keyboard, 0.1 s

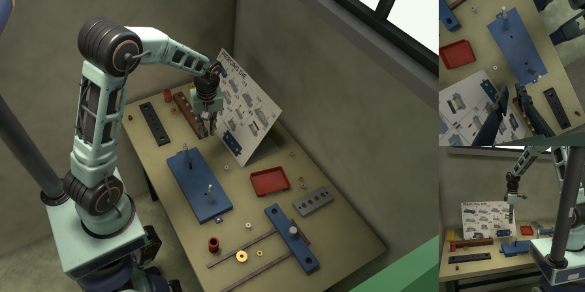R -27 908 745, 0 100 0, -97 0 -23, 20. Base. Camera 1099, 1 80 60, 100 -2 0

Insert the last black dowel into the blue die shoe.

> d1 f10 w21
